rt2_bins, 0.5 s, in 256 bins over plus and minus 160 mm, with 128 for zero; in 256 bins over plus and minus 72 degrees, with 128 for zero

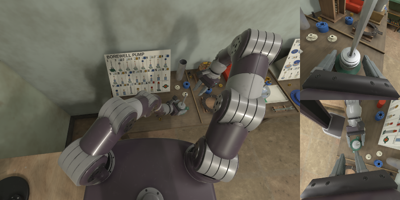R 440 -283 259, -17 28 -94, 86 50 0, 31. L 451 -226 50, 38 -75 -54, -89 -45 0, 80. Base. Head -1 60. Camera 10 -3 917, 50 -1 -87, -2 -100 0

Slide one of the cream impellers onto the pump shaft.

0 156 128 85 138 133 93 172 110 171 158 130 129 127 38 128 128 128 128 128
